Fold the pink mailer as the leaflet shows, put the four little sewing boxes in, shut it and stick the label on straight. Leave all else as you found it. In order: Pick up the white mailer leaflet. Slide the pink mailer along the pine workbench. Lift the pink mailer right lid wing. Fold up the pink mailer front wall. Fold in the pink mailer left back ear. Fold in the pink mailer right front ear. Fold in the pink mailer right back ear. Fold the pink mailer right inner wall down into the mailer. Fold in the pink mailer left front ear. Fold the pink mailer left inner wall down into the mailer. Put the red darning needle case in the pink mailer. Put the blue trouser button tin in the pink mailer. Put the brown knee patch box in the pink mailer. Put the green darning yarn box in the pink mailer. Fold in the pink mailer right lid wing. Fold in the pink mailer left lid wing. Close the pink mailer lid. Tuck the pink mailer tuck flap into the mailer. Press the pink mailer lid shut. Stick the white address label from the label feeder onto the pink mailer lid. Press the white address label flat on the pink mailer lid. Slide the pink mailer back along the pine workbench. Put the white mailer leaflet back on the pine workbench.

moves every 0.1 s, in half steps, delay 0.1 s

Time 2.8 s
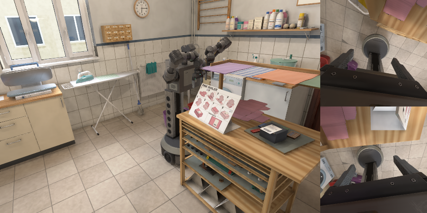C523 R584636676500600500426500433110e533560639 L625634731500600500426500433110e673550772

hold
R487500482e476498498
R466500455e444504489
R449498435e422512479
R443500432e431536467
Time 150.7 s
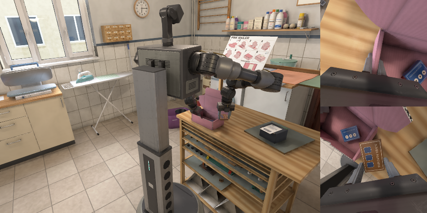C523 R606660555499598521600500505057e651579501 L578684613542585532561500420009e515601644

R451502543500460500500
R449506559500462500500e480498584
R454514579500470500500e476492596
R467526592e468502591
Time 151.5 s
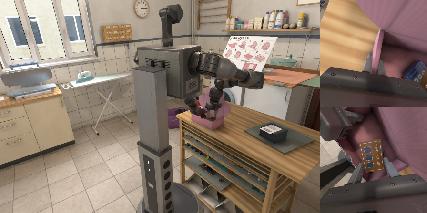C523 R594675578493598519594500533057e641588524 L578684613542585532561500421009e515601644

R503540498
R502520499500500500500
hold
hold
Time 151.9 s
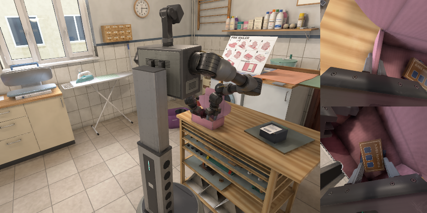C523 R594680578493598519594500533057e639592523 L578684613542585532561500420009e515601644

hold
R500500500500500500514
R500500500500500500513
hold
hold
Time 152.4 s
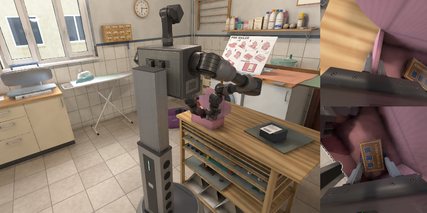C523 R594680578493598519594500533070e639592523 L578684613542585532561500420009e515601644

R500492500
R500458500
R501420497
R506408478
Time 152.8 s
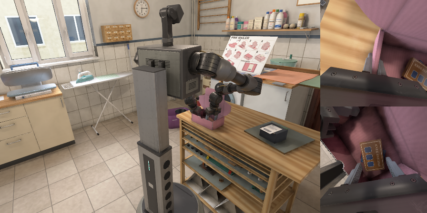C523 R594675578493598520594500533070e641588524 L578684613542585532561500420009e515601644

R509420453500500500504
R513450425
R520476409498502501508e532478429
R528494425500514500500e524488432
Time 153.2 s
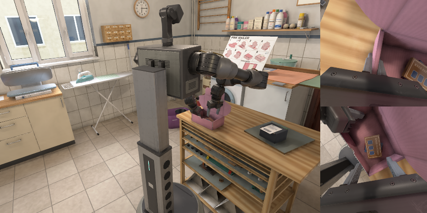C523 R596661568493598520595500533078e648580515 L578684613542585532561500420009e515601644

R536498455502530499504e517492446
R539500476503538501500e512496453
R542500480503538501504e510494454
R542500477503538498500
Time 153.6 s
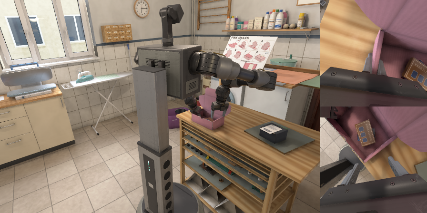C523 R603660558498597522599499513086e651579504 L578684613542585532561500420009e515601644

R541500475503538498505
R541500475504538500500
R542500477504540500504
R541500478503538498500
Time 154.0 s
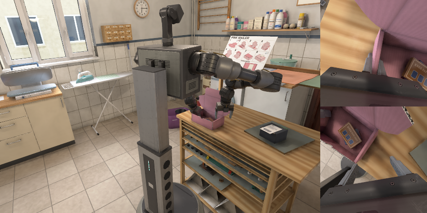C523 R612660553505597525599499486095e652578495 L578684613542585532561500420009e515601644

R541500475503538498504
R541498475503538498500
R541498475504538500504
R541500478503538501500
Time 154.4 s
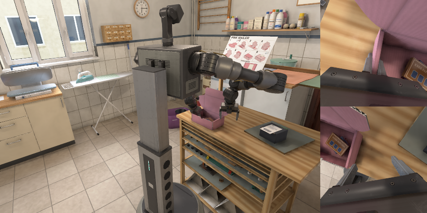C523 R620660548513596525591498459103e653577488 L578684613542585532561500420009e515601644

R544502476502538499504
R551502481503538498500
R560506487503538498500
R575516504503530501500e502490476
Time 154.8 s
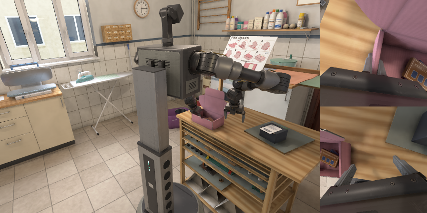C523 R631660544520595522575499434107e653575481 L578684613542585532561500420009e515601644

R591526523502518499500e502492487
R599530537502510499500
R598530544500506500500
R597532545500504500500
